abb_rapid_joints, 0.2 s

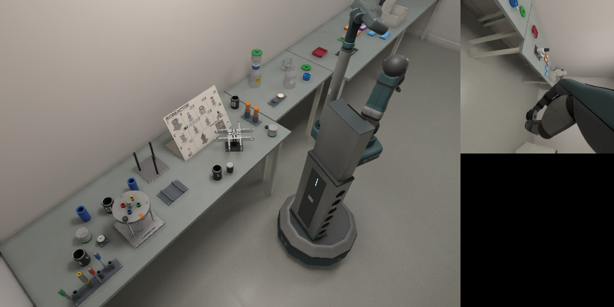R joints -27 -2 136 -6 -54, 487 196 318, 59 -25 -77, 39 92 0, 8, tips 15 31 124, 15 63 125, 7 44 63. Torso joints 663. Base. Camera -1080 -747 1502, 29 59 -76, 90 -43 0
MoveAbsJ [-26.9,-2.3,136.3,-6.1,-54.3], vmax, fine, tool0;
g_MoveTo 8.2;
Set_thumb [15.2,30.6,124.0];
Set_index [15.4,63.3,125.4];
Set_middle [6.7,44.2,63.2];
Set_torso [663.3];
Set_base [0.0,0.0,0.0];

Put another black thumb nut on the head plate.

MoveAbsJ [-26.9,-2.4,136.4,-6.1,-54.3], vmax, fine, tool0;
g_MoveTo 0.0;
Set_thumb [16.4,46.3,119.2];
Set_index [17.8,47.5,120.4];
Set_middle [6.7,44.2,63.1];
Set_base [-43.3,-0.3,1.0];
